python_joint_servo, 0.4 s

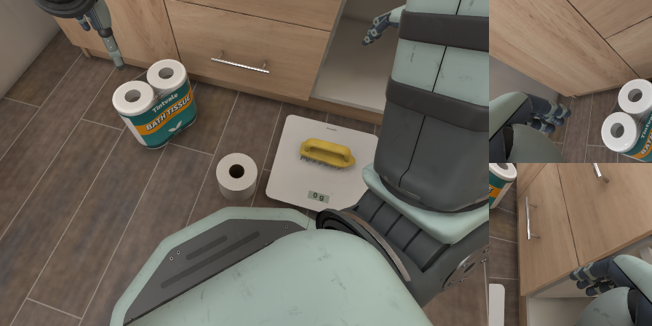R joints 152 -1 -87 131 -71 -17 -42, 315 -427 411, 0 0 -100, 100 0 0, 81, tips 13 -10 103, 18 89 104, 3 90 105, -11 90 102. L joints 155 -2 51 96 48 -24 7, 499 -9 474, 0 0 -100, -100 0 0, 81, tips 13 10 103, 18 -89 104, 3 -89 105, -11 -90 102. Torso joints 53. Camera 105 -30 763, 37 -20 -91, -47 -88 0
right.servo_j([2.651, -0.017, -1.515, 2.284, -1.244, -0.293, -0.733])
right.gripper.move(0.081)
right.move_thumb(0.013, -0.010, 0.103)
right.move_index(0.018, 0.089, 0.104)
right.move_middle(0.003, 0.090, 0.105)
right.move_ring(-0.011, 0.090, 0.102)
left.servo_j([2.710, -0.029, 0.890, 1.677, 0.835, -0.421, 0.123])
left.gripper.move(0.081)
left.move_thumb(0.013, 0.010, 0.103)
left.move_index(0.018, -0.089, 0.104)
left.move_middle(0.003, -0.089, 0.105)
left.move_ring(-0.011, -0.090, 0.102)
torso.move(0.053)

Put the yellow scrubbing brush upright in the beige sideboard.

right.servo_j([2.651, 0.046, -1.507, 2.307, -1.240, -0.230, -0.757])
right.gripper.move(0.076)
right.move_thumb(0.013, -0.003, 0.104)
right.move_index(0.018, 0.082, 0.105)
right.move_middle(0.003, 0.083, 0.105)
right.move_ring(-0.011, 0.083, 0.102)
left.servo_j([2.712, 0.025, 0.870, 1.653, 0.818, -0.461, 0.080])
